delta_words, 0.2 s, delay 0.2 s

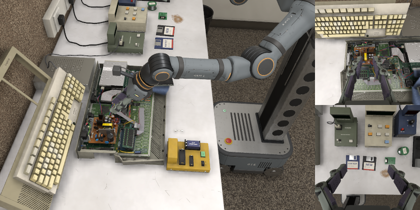R 58 711 1309, -35 94 1, 5 0 100, 106. L -112 754 650, -62 79 3, 5 0 100, 30. Camera 926, 3 76 65, 100 -4 0

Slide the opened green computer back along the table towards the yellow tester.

R left 1 tipaway 0 L right 18 down 15 away 121 tipright 6
